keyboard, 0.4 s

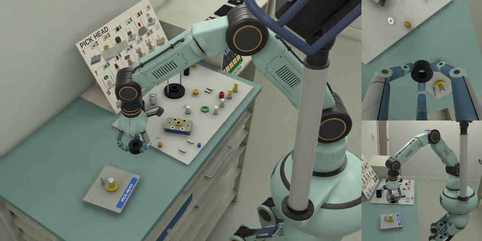R -138 943 841, 0 100 1, -11 1 -99, 38, tips 0 -27 146, 23 14 146, -23 14 146. Base. Camera 1041, 1 70 71, 100 -1 0

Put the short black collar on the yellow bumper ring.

> a48 r6 s76 x15 index 1 -1 -1
